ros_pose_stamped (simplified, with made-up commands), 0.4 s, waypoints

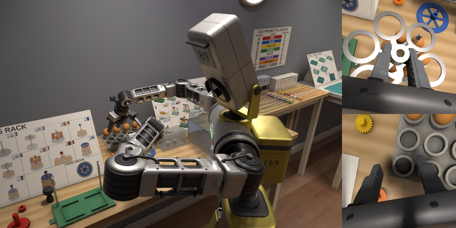R 569 -405 999, 41 -24 -88, -51 -86 0, 51. L 391 -93 1087, 41 -59 -70, -82 -57 0, 23. Base. Camera 198 770 1617, 6 -91 -41, -100 -7 0
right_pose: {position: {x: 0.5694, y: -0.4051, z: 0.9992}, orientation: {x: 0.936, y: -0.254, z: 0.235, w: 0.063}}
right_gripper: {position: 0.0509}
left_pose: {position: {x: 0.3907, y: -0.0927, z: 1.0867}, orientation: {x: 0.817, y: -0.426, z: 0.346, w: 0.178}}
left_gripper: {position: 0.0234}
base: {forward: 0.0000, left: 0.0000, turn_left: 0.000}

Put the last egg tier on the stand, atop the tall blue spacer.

right_pose: {position: {x: 0.5693, y: -0.4054, z: 0.9989}, orientation: {x: 0.936, y: -0.254, z: 0.235, w: 0.063}}
left_pose: {position: {x: 0.3912, y: -0.1556, z: 1.0811}, orientation: {x: 0.817, y: -0.424, z: 0.347, w: 0.183}}
left_gripper: {position: 0.0000}
